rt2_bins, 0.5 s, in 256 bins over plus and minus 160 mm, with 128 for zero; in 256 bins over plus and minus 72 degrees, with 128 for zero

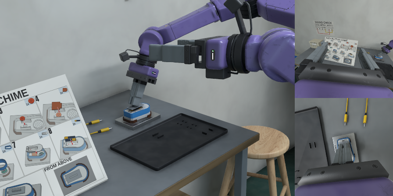R 663 -265 74, 27 36 -89, 80 -60 -1, 4. L 472 325 426, 92 -39 -8, -40 -90 -17, 94. Base. Camera 375 1195 684, 15 -91 -37, -99 -15 -4

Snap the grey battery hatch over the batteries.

0 128 127 124 128 128 128 255 128 128 128 128 128 128 0 128 128 128
